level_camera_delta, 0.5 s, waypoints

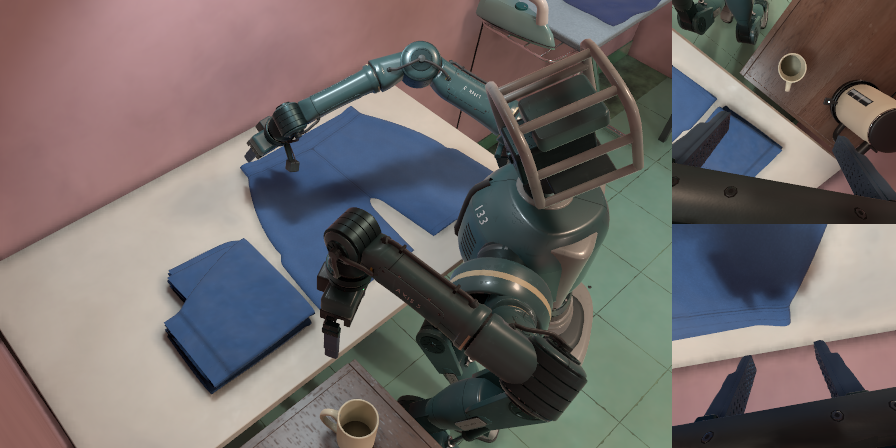R -146 1138 1185, -37 83 41, -72 2 -69, 63. L 44 907 567, 0 100 0, -36 0 -93, 110. Base. Camera 2107, 2 77 64, 100 -3 0

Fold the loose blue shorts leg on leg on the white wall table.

R480535533505506508492 L500500500
